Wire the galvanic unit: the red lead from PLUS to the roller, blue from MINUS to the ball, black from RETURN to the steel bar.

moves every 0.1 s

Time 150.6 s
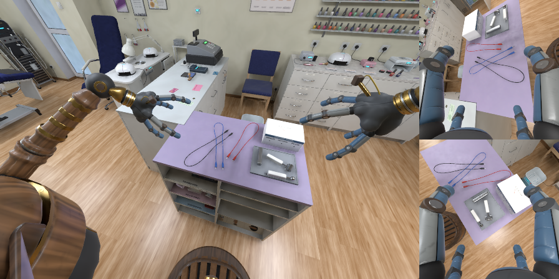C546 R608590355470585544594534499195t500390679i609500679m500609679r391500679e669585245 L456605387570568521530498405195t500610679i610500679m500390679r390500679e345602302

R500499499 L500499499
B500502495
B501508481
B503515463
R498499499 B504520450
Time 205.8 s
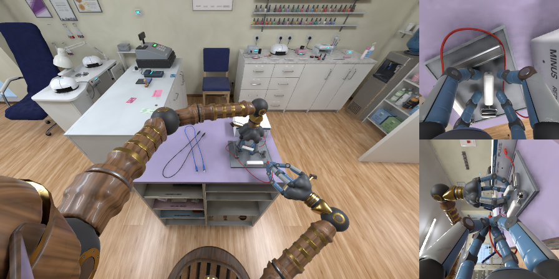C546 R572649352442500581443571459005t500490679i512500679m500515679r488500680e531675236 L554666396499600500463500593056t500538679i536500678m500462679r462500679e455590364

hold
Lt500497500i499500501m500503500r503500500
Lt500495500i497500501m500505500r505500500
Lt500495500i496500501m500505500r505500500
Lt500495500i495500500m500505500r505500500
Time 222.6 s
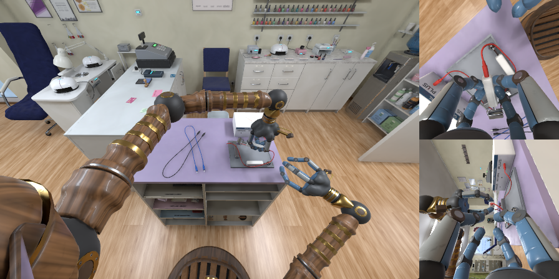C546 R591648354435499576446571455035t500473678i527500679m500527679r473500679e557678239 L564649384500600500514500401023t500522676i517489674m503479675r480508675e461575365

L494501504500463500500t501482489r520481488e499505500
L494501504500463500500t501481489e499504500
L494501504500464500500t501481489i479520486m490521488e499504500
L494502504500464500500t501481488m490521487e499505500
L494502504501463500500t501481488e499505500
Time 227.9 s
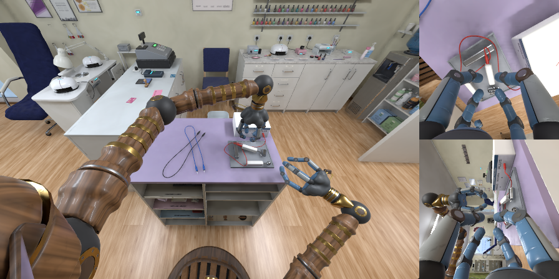C546 R591648354435499576446571455035t500473678i527500679m500527679r473500679e557678239 L552640397500600499474501597044t500531678i531498678m501468678r469502678e453578366

L499498499t500502501
Lr499499501
hold
Li501501501m500499501r499499501
Lt500511504i516501505m500488504r484500505
Lt500535507i551500507m500464507r446500506
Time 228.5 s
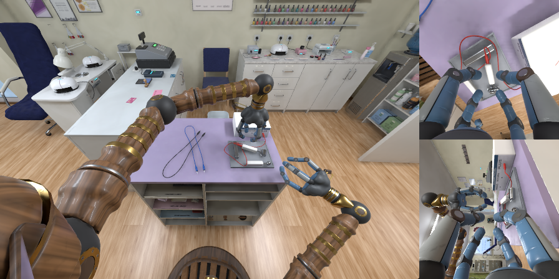C546 R591648354435499576446571455035t500473678i527500679m500527679r473500679e557678239 L552640397500600499474501597052t500536680i537500680m500465680r463500680e453578366

Lt500556504i579500497m500440503r416500494
Lt500557497i586500480m500437496r417500482
Lt500541493m500456493r439500474
Lt500522494
Li516500489r486500489
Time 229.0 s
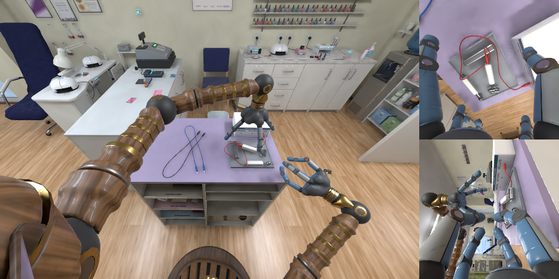C546 R591648354435499576446571455035t500473678i527500679m500527679r473500679e557678239 L552640397500600499474501597195t500608679i636500665m500392679r359500662e453578366

Li511500491r493500494
Lr496500496
hold
Lt500494500m500502500
L498499498t500488501m500508500
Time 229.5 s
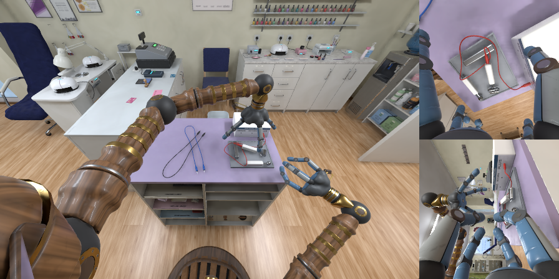C546 R591648354435499576446571455035t500473678i527500679m500527679r473500679e557678239 L552640397500600499474501597195t500609679i645500658m500391679r355500658e453578366

L497499498t500487500m500511500
L495500497t500490500m500511500
L493500496t500494500m500511500
L490501495500501500500t500496500m500511500
L488501493500503499500t500496500m500511500
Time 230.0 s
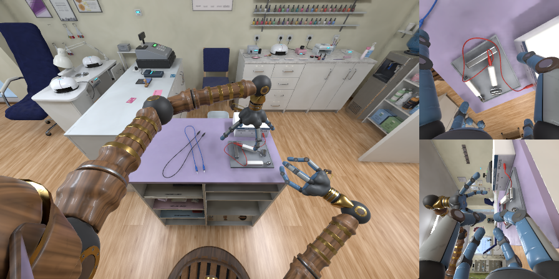C546 R591648354435499576446571455035t500473678i527500679m500527679r473500679e557678239 L550640396500600499475501597165t500593679i645500658m500409679r354500657e450579366

L485501492500505499500t500494500m500511500e485508500
L483502491500507500500t500493500m500511500
L482502490501509499500t500492500m500511500
L483502489503511498500t500492500m500511500
L484502490504513498500t500492500m500511500
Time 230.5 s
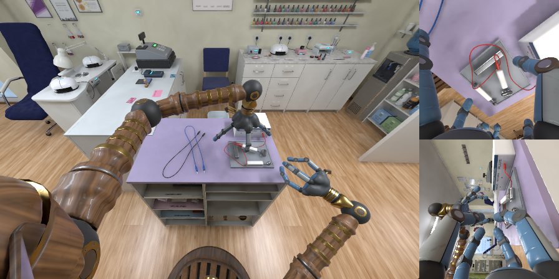C546 R591648354435499576446571455035t500473678i527500679m500527679r473500679e557678239 L541642391503600503493497600134t500581679i646500658m500427679r354500657e439582366

L484502491504513498500t500492500m500512500
L485502491505512497500t500492500m500512500
L486502492506512497500t500492500m500512500
L486502492506512498500t500491500m500513500
L486501491507512498500t500489500m500513500
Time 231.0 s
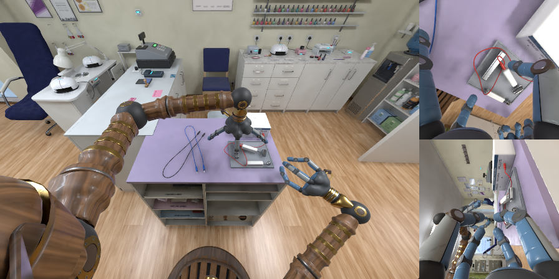C546 R591648354435499576446571455035t500473678i527500679m500527679r473500679e558678239 L534643387509599512514487598106t500569679i646500658m500443679r354500657e425584365

L485501491507512498500t500488500m500513497
L486502491507512498500t500488500m500513491
L486502491506512499500t500487499m500512488
L485502492506513500500t500487498m500511487
L485502492506513501500t500488494m500512492
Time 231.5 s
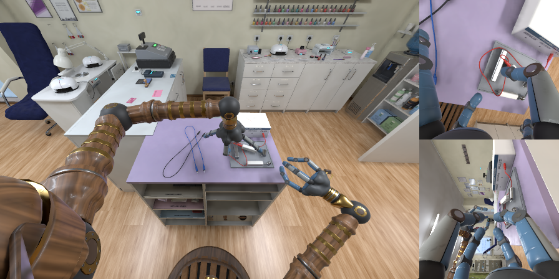C546 R591648354435499576446571455035t500473678i527500679m500527679r473500679e558678239 L527645383516596522537474589066t500549678i646500658m500464667r354500657e412584362

L485502491504512502500t500489491m500511496
L486502491503512503500t500490489m500510499
L486502492502513504500t500488490
L486502491500513505500t500490493m500506499
L486502492499512506500t500492497
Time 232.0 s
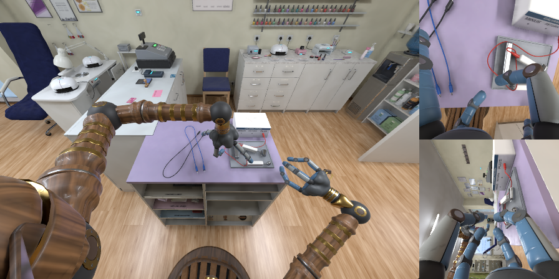C546 R591648354435499576446571455035t500473678i527500679m500527679r473500679e558678240 L519646379515596523560472575034t500530664i646500658m500477663r354500657e404581361

L486502492498512507500t500495499m500503500e495497499
L487502492496512507500t500496500e498496500
L488502493495512507500t500496500
L487501494495511507500t500495500
L487501493495511507500t500498499i500500501m500504498r501500501
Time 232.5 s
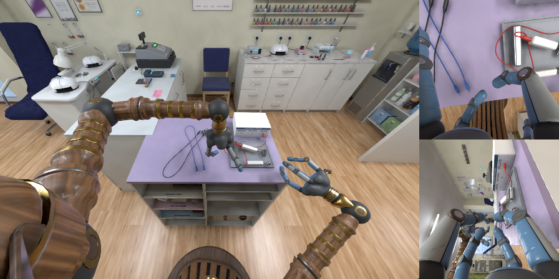C546 R591648354435499576446571455035t500473678i527500679m500527679r473500679e558678239 L511647375507599514578486560024t500523663i646500658m500480663r354500657e402577360

L488502493494512506500t500495496i496500504m500509494r505500504
L489503493494512506500t500499499i500500501m500501499r500500501
L488503493494511506500t500499501i501500499m500497502r499500499
L488502493495512506500r497500498
L487503493495512505500
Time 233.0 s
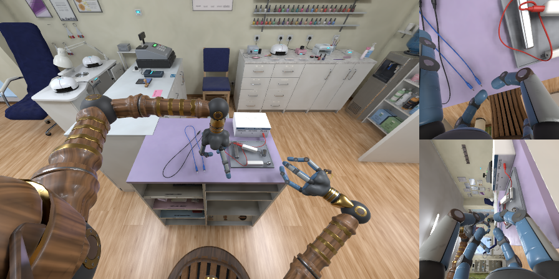C546 R591648354435499576446571455035t500473678i527500679m500527679r473500679e558678239 L504649371497600502592502538020t500520662i644500660m500481663r354500657e402574361

L486504492495512504500i503500497
L485505491496512504500
L483506490498511503500
L482508489499509501500
L482510489499506501500
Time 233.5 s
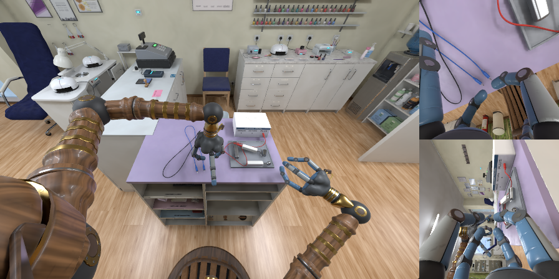C546 R591648354435499576446571455035t500473678i527500679m500527679r473500679e558678239 L495653366492600498598508520020t500520662i643500660m500481663r354500657e397574359

L484512490499503501500
L490513493500501500500
L495512497
L499509498
L500507499
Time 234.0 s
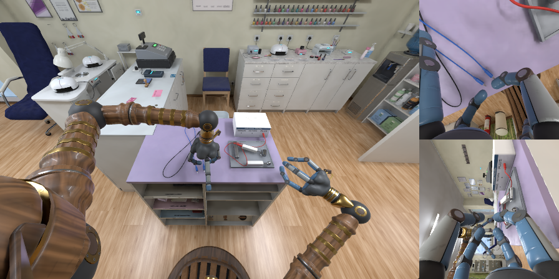C546 R591648354435499576446571455035t500473678i527500679m500527679r473500679e558678240 L491660364492600498598509517020t500520662i643500660m500481663r354500657e393577357

L500504499
L500501499
L500500499
hold
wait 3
Le502504500
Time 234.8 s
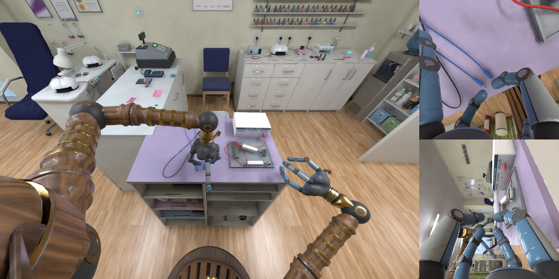C546 R591648354435499576446571455035t500473678i527500679m500527679r473500679e558678240 L490661364492600498598509517020t500520662i643500660m500481663r354500657e393578357

L501499499
hold
hold
hold
L500506498
L501514498
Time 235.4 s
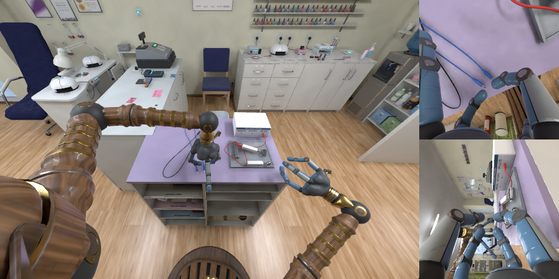C546 R591648354435499576446571455035t500473678i527500679m500527679r473500679e558678240 L491662364492600498598509517020t500520662i643500660m500481663r354500657e394579357

L502519498500501500500
L501522498
L500519498
L500513499
L500507499
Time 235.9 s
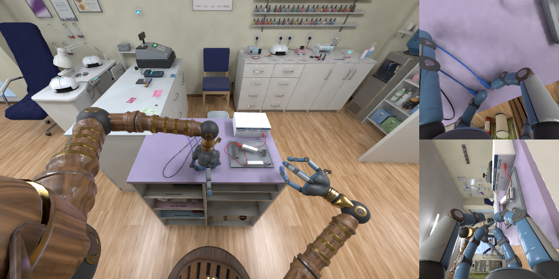C546 R591648354435499576446571455035t500473678i527500679m500527679r473500679e558678239 L491672363491600498598509516020t500520662i643500660m500481663r354500657e395585356

L500504499
hold
hold
Lt500498500i503500497m500503500
Lt500495500m500505500
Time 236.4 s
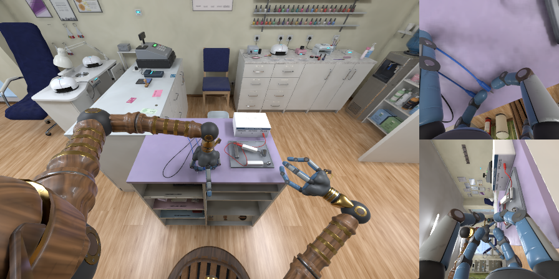C546 R591648354435499576446571455035t500473678i527500679m500527679r473500679e558678240 L491674363492600498598509516019t500520662i643500660m500481663r354500657e395585356

Lm500505500
Lt500495501i503500497m500505500
Lt500495501m500505500
Lt500495500m500501500
Lt500494500m500499500
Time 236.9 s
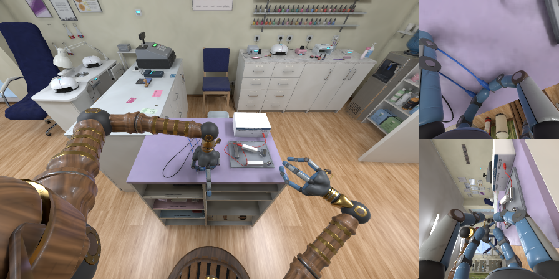C546 R591648354435499576446571455035t500473678i527500679m500527679r473500679e558678240 L491674363492600498598509516006t500513664i642500661m500487663r354500657e395585356

Lt500497497i503500497m500505496r501500501
Li501500499m500508495r504500503
Lt500499497i499500500m500510494r505500504
Lt500497498i499500501m500507496r504500504
Lr507500505
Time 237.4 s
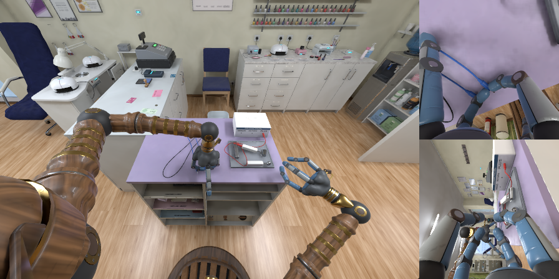C546 R591648354435499576446571455035t500473678i527500679m500527679r473500679e558678240 L491674363491600498598509516004t500512663i638500664m500488662r358500661e395585356

Lt500495497i501500499m500507496r507500505
Lt500496497m500506496
Lr503500502
Li498500501m500506496
hold
Li497500502
L500499499i497500502
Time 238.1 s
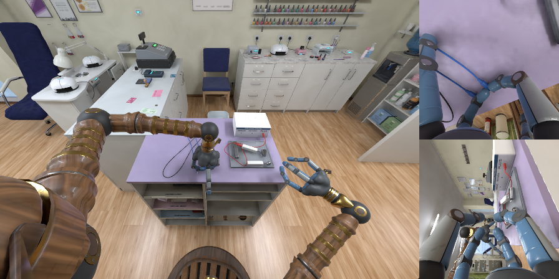C546 R591648354435499576446571455035t500473678i527500679m500527679r473500679e558678240 L491673363491600498598509516003t500511663i636500665m500488663r366500667e395585356

L500498499
L500495499
L500492499
L500486499
L500479499
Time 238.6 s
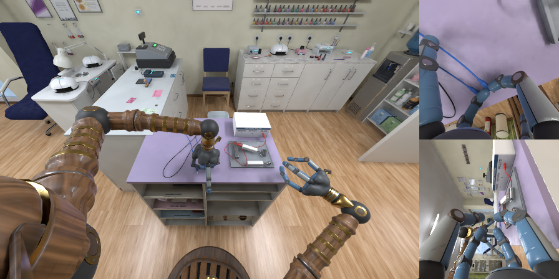C546 R591648354435499576446571455035t500473678i527500679m500527679r473500679e558678239 L491670363492600498598509516003t500511663i634500667m500488663r366500667e395583357

L501469501499497498500e494490499
L501462502498493495500e490491496
L502463504495485491500e481499491
L503469506491477486500
L503476507489473484500
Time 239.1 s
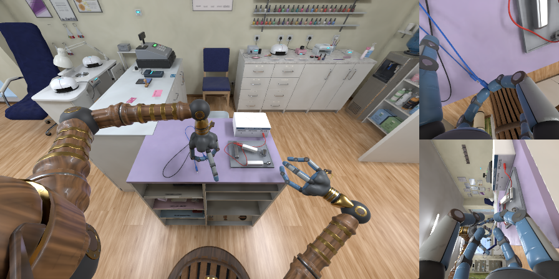C546 R591648354435499576446571455035t500473678i527500679m500527679r473500679e558678240 L493652365507599491593497537004t500511663i634500667m500488663r366500667e386581353

L504482508488472484500
L506487510487472484500
L508490511486471485500
L510492512484471486500
L511495513484472487500
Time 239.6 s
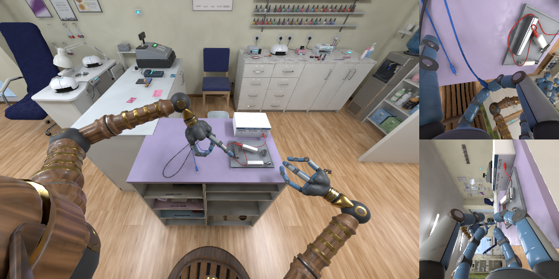C546 R591648354435499576446571455035t500473678i527500679m500527679r473500679e558678240 L499644372546586479552493585004t500511663i634500667m500488663r366500667e375596342

L511496513483473487500
L510497512482473487500e495536479
L511498511482473487500e497537478
L511499511482474488500e499535478
L511500512481474488500e500534478
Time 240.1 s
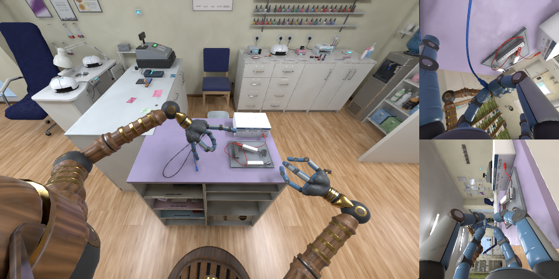C546 R591648354435499576446571455035t500473678i527500679m500527679r473500679e558678240 L506642379574565483504521598004t500511663i634500667m500488663r366500667e372614330

L512500512480474487500
R498499502 L512501511480475487500
R494498507501499500500 L512500511480476487500
R488498516501497500500 L511501510480476486500t500496497i498500502m499507495r502500501
R481497525501495500500 L512502510479476485500i496500503m499508495r503500502
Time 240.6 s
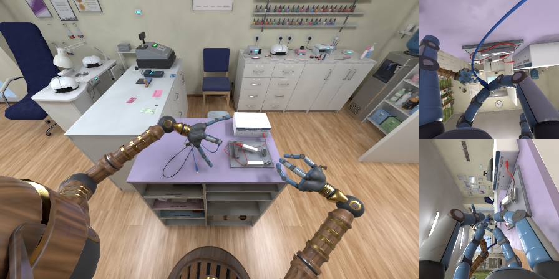C546 R587647360432498573448572454035t500473678i527500679m500527679r473500679e560678240 L513642387592540502472561574003t500511663i634500667m500488663r368500668e374632317

R474496534501491500500 L513501510479477484500t500495496i495500503r504500503
R471495540502486501500 L513501510480477484500i497500502m500509494r504500503
R470495542502485501500 L513501511480477484500t500494495i496500502m500509493r505500503e518534470
R469495543501486501500 L514501510480478483500i496500502m500510493r505500503e523535470
R468494543499487500500 L514500510482479481500t500493495i495500503m500511492r505500503e528535470
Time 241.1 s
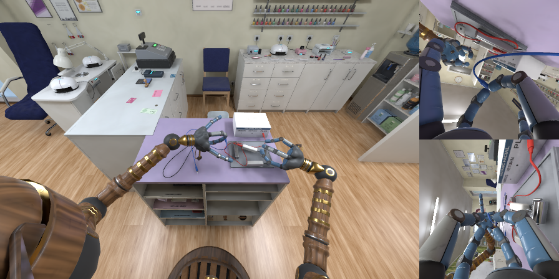C546 R570645383415496553461572443035t500473678i527500679m500527679r473500679e586674250 L520642395594516531474592529003t500511663i626500672m500489663r374500672e382650301

R468494542499488500500 L514500511483479481500i495500503m500512491r505500503e537538467
R467494543499489499500 L516501511485482482500t500492494i495500503r505500502
R466494544498491498500 L517500513488484484500i495500503m500513490r505500502e550533474
R470494540498494498500 L516500513492488489500t500491493i495500502r505500502e543523485
R475494532499497499500 L513500512495493493500
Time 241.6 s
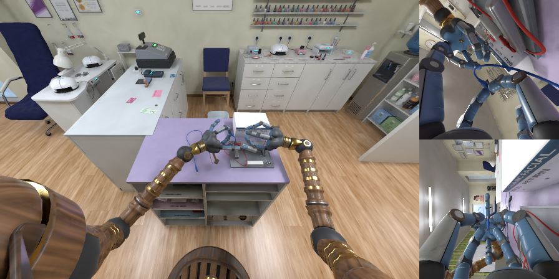C546 R552642405407499535475571434035t500473678i527500679m500527679r473500679e604660276 L529642403584501555498600502003t500511663i619500676m500489663r381500675e404667287

R483495520 L509500508498496497500i497500501r503500502
R490497510 L505500503
R496498503 L502500500500499500500i498500501r502500501
hold
hold
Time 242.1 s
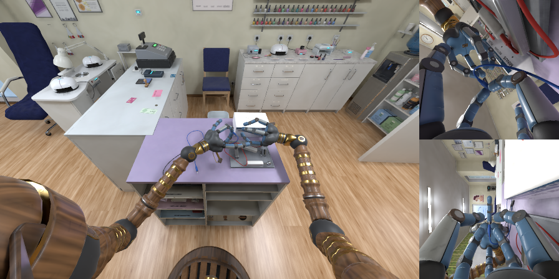C546 R549641410407500536474571434035t500473678i527500679m500527679r473500679e604657281 L531642405582500557500600500003t500511663i617500677m500489663r384500677e411670286

hold
R494499496
R486499491
R478499485501500500500
R474498482e489511485
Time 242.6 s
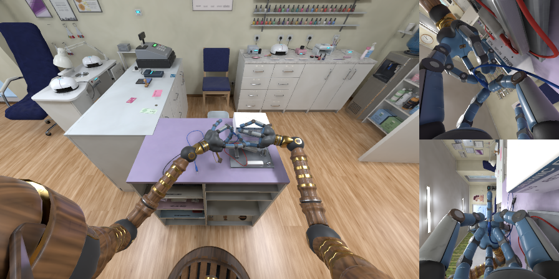C546 R542642405407499536474571435035t500473678i527500679m500527679r473500679e601660278 L531642405582500557500600500003t500511663i616500677m500489663r384500677e411670286

R477499484e491509487
R484499488e492507492
R490499492500500500500e495504496
R494499495e498501498
hold
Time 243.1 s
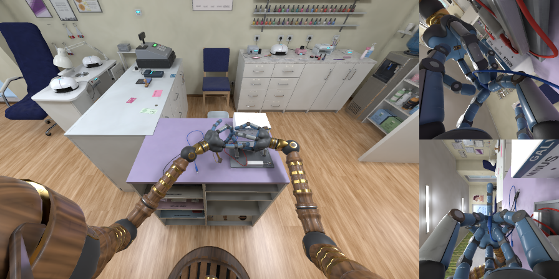C546 R535642401407499537474571435035t500473678i527500679m500527679r473500679e597664273 L531642405582500557500600500003t500511663i616500677m500489663r384500677e411670286

Rm500499500
Rt500502500i497500500m500497500r503500500
Rt500504500i495500500m500495500r505500500
Ri495500500m500495500r505500500
Rt500504500i495500500m500495500r505500500
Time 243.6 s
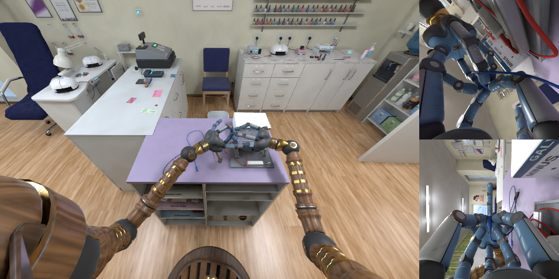C546 R535642401407499537474571435027t500476678i523500679m500523679r477500679e597664273 L531642405582500557500600500003t500511663i616500677m500489663r384500677e411670286

Rt500504501i495500500m500495500r505500500
Rt500504501i495500500m500494500r505500500
Rt500505500i494500500m500494500r506500500
Rt500506500i494500500m500494500r506500500
Rt500506499i494500499m500494499r506500499
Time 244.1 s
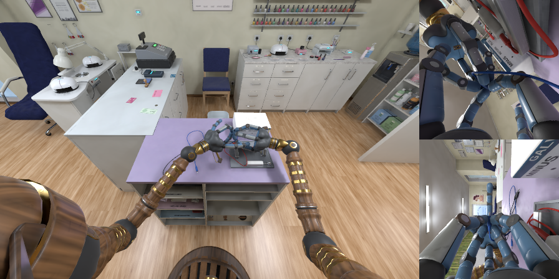C546 R535642401407499537474571435013t500484679i517499680m500517680r484500680e597664273 L531642406582500557500600500003t500511663i616500677m500489663r384500677e411670286

Rt500506500i493500499m500498499r506500500 L500499499
R499499499t500505500i492501499r501500499
Rt500505500i492501499
Rt500501499i490501498
Rt500502499i490501499m500497499r504500499
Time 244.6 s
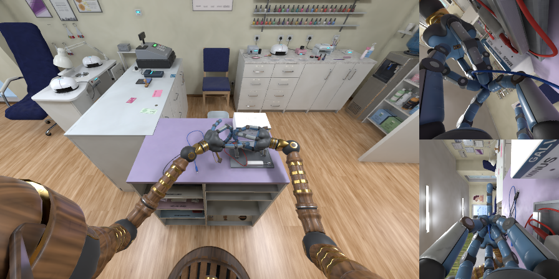C546 R536642401407500537474571435009t500488679i513499682m500517680r484500680e597664273 L530642406582500557500600500003t500511663i616500677m500488663r384500677e411670286

Rt500506497i488501493m500491496r510500496
Rt500510495i483501489m500485492r516500492
Rt500512493i480501485m500482490r519500489
Ri480501487
Rt500511494
